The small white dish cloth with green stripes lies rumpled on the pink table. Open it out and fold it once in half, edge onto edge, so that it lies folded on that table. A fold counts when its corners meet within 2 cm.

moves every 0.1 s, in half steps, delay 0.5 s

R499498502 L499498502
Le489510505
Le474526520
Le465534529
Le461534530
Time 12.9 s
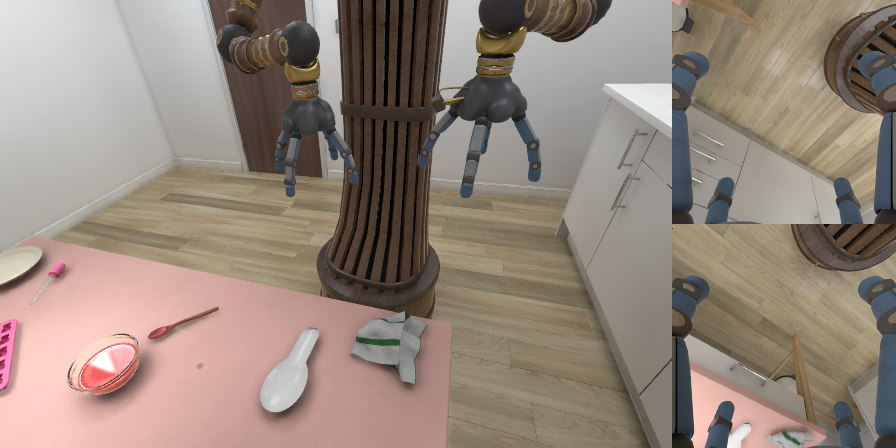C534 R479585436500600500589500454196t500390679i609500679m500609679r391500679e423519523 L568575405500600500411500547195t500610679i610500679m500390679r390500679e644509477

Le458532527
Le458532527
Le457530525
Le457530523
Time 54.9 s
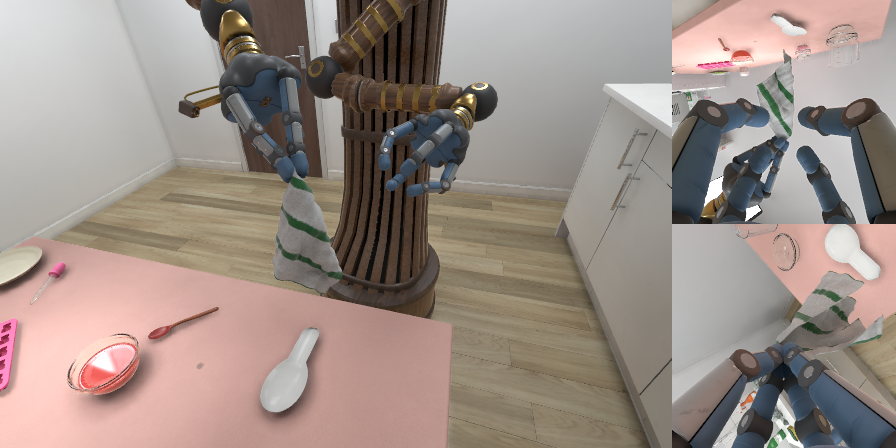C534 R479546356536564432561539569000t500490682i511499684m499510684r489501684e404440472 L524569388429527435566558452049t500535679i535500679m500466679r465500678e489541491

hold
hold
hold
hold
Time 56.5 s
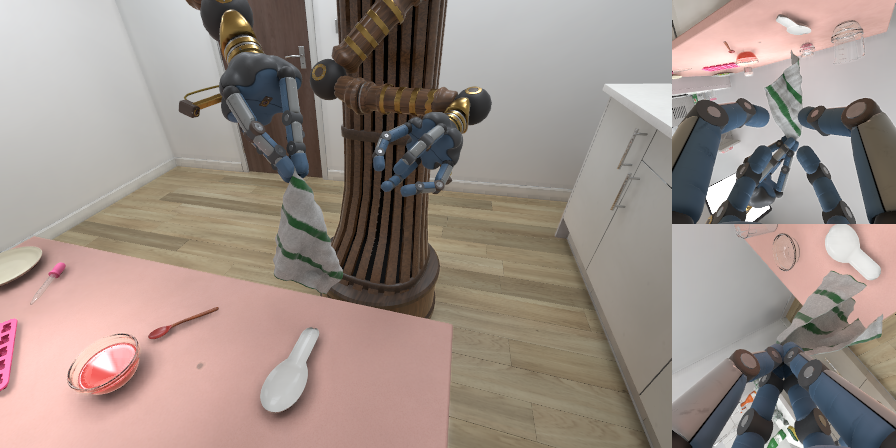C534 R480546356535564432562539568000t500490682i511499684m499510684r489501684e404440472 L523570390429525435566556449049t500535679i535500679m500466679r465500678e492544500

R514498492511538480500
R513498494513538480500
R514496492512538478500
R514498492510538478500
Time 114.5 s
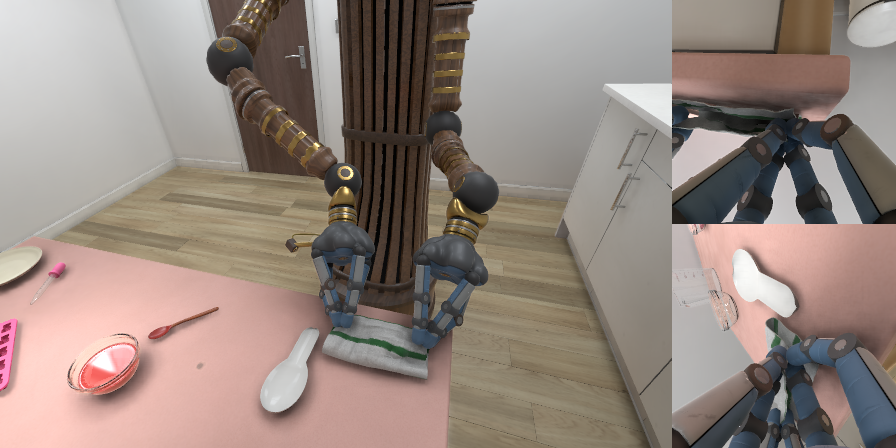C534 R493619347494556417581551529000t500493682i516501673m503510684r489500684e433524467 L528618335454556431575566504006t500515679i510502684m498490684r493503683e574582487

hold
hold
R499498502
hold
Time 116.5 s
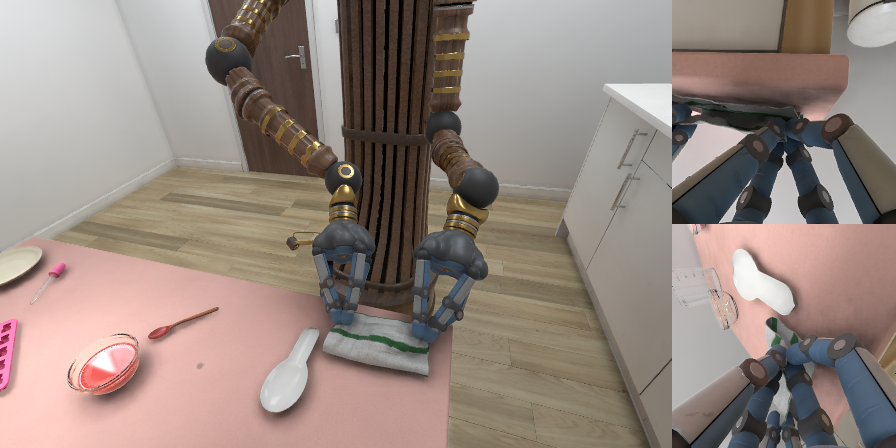C534 R494618348494556417581551529000t500492682i517500674m503509683r488500683e432524467 L529617337454556431575566504006t500515678i511502684m498489684r492502682e575582489

Rt500501500 Lr502500500
Li499500500
Lm500501500
hold
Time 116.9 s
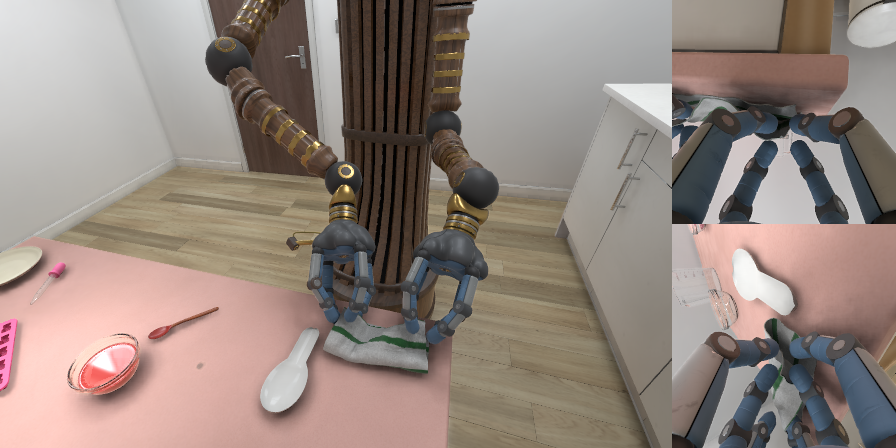C534 R494618348494556417581551529026t500478679i522500679m500523678r477500678e432524467 L529617337454556431575566504027t500522679i523500678m500476679r476500679e575582489

hold
hold
R495496512 L509496508
R487492529 L523492516
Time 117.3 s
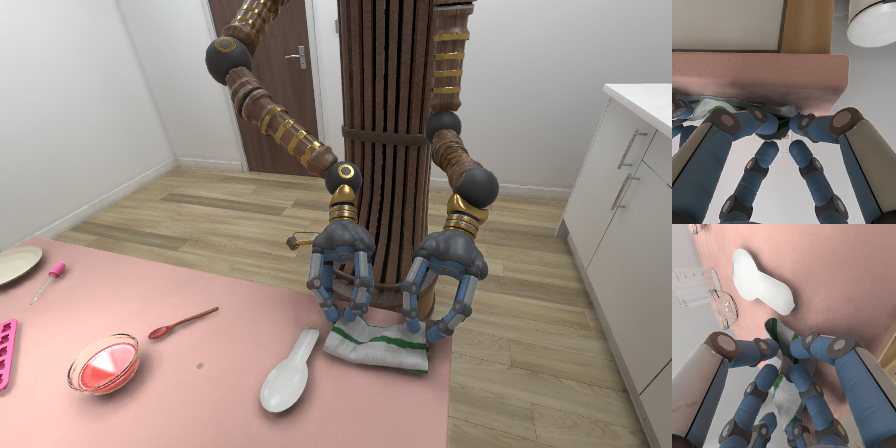C534 R494618348494556417581551529025t500478679i522500679m500523679r477500678e432524467 L529617337454556431575566504025t500522679i522500678m500478679r478500679e575582489

R479486543 L538486524
R474478553 L548476530
R472468556e445482520 L552468531
R473458551e445474518 L549458526
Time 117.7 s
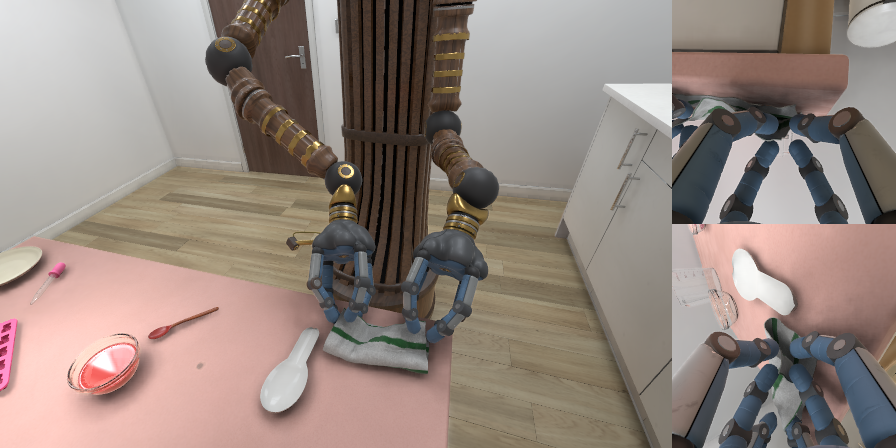C534 R494618348494556417581551529024t500479679i522500679m500522679r478500678e432524467 L529617337454556431575566504024t500522679i522500678m500478679r478500679e575582489

R474454549e447472517 L548454524
R476452546 L546452522
R475450544 L546450522
R476452546 L546450522
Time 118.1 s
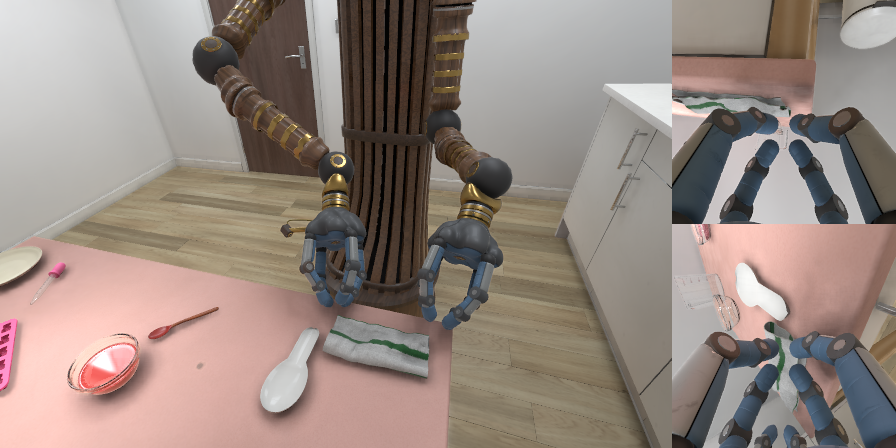C534 R489615358495556417581551529024t500479679i522500679m500522679r478500678e423523471 L538613342454556431575566504024t500522679i522500678m500478679r478500679e576582494

R477456544 L540456522
R481464535 L532464518
R488476522 L522476512
L510488505
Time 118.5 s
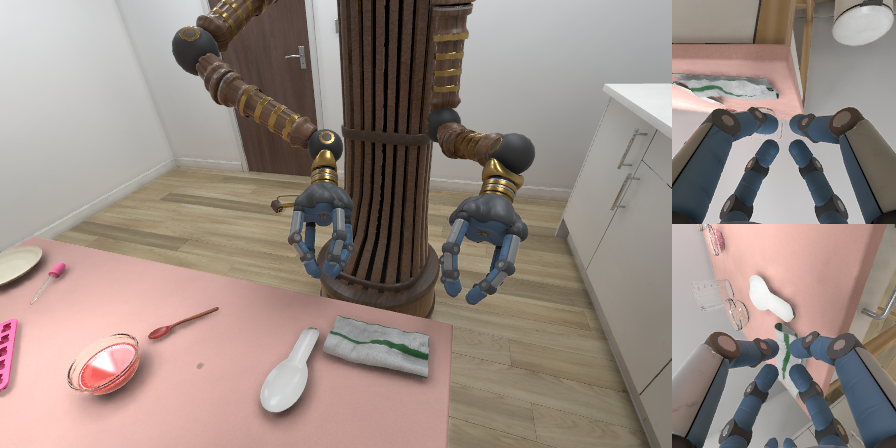C534 R484605368495556417581550529024t500479679i522500679m500522679r478500678e411517475 L548604347454556431575566504024t500522679i522500678m500478679r478500679e577582498

R499496502
hold
hold
hold
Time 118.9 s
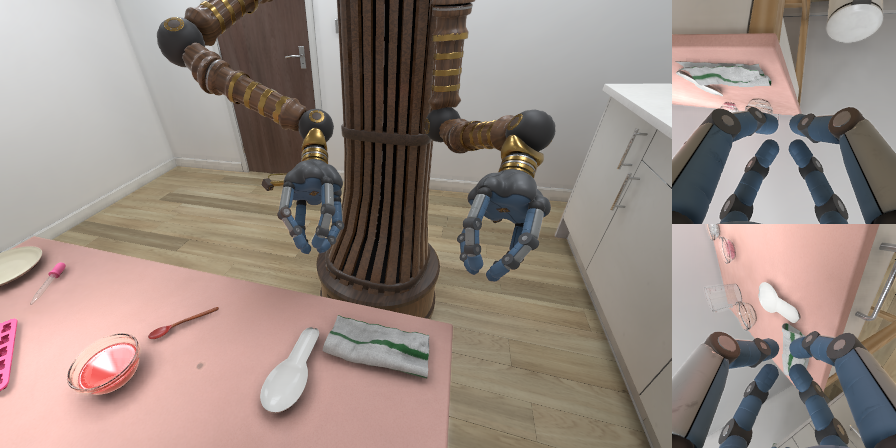C534 R479596376495556417581550529024t500479679i522500679m500522679r478500678e402512480 L557595351454556431575566504024t500522679i522500678m500478679r478500679e578582500

hold
hold
hold
hold
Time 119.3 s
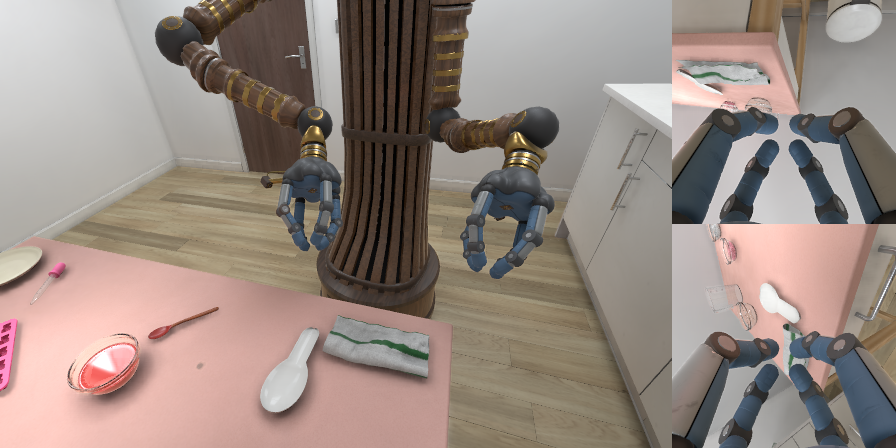C534 R479596376495556417581550529024t500479679i522500679m500522679r478500678e401512480 L557594351454556431575566504024t500522679i522500678m500478679r478500679e578582500

hold
hold
hold
hold
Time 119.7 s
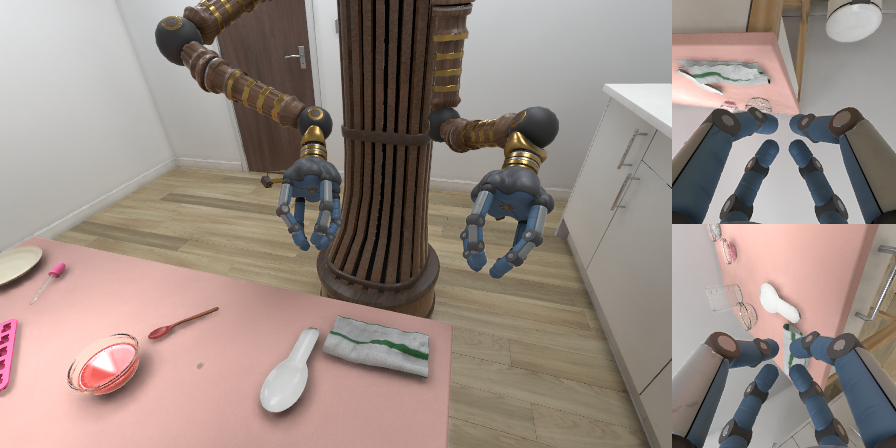C534 R479596377494556417581551529024t500479679i522500679m500522679r478500678e401512480 L557594351454556431575566504024t500522679i522500678m500478679r478500679e578582500

hold
hold
hold
hold
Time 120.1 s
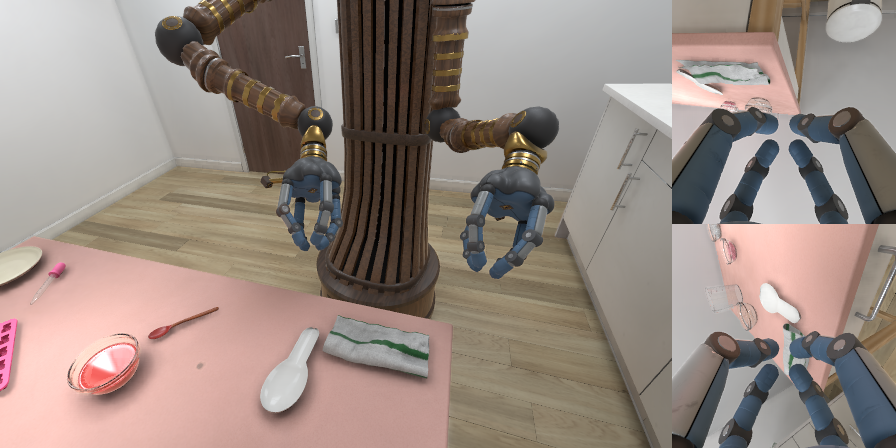C534 R479596376494556417581551529024t500479679i522500679m500522679r478500678e401512480 L557594351454556431575566504024t500522679i522500678m500478679r478500679e578582500

hold
hold
hold
hold
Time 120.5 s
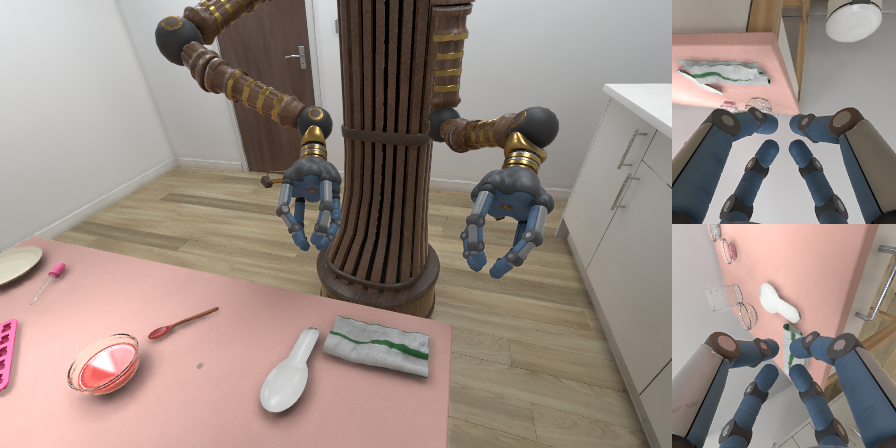C534 R479596376494556417581551529024t500479679i522500679m500522679r478500678e401512480 L557594351454556431575566504024t500522679i522500678m500478679r478500679e578582500

done
